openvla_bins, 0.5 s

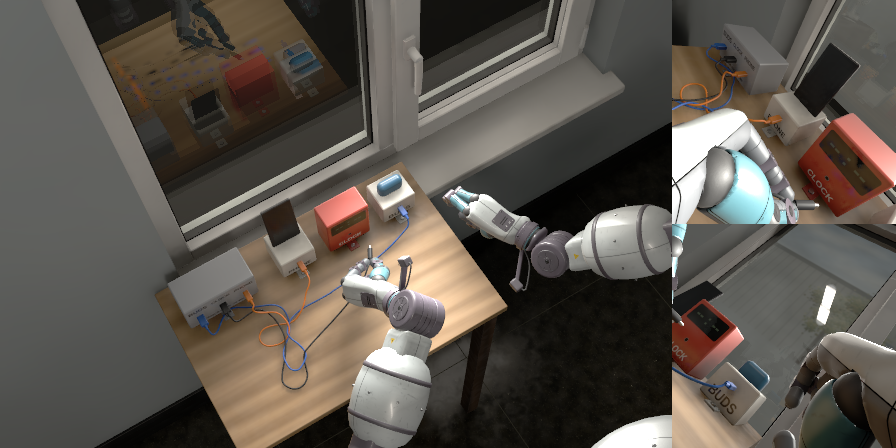R 266 -39 2137, -50 -23 84, -62 -59 -53, 14, tips 24 34 133, 26 83 135, 8 54 93. L 72 89 2074, 14 -40 90, 95 -20 -24, 0, tips 22 -47 153, 25 -67 155, 9 -56 78. Base. Camera 1946, -7 -46 -88

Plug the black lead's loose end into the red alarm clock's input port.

144 115 141 136 130 124 31 128 128 128 128 128 128 128 128 128 127 122 138 127 78 75 0 128 128 128 128 128 128 128 128 128 128 128 128
